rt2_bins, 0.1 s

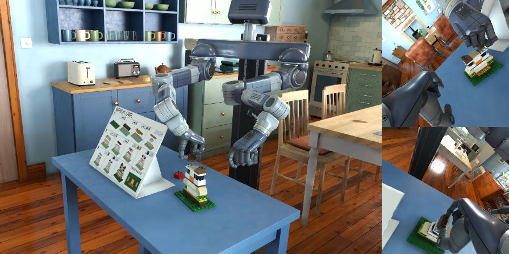R 540 -86 154, 0 0 -100, -75 66 0, 16, tips 18 25 107, 18 66 109, 6 45 63, -10 42 57, -22 42 51. L 590 119 175, 0 0 -100, -74 67 0, 26, tips 16 -19 107, 16 -76 108, 6 -43 74, -10 -40 66, -22 -39 60. Base. Camera 1698 331 641, -90 -33 -28, -35 94 3

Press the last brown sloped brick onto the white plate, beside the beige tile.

0 128 128 128 128 128 128 253 128 128 128 128 128 128 128 128 128 128 128 128 128 128 128 128 128 128 128 128 128 186 128 128 128 128 128 128 128 128 128 128 128 128 128 128 128 128 128 128
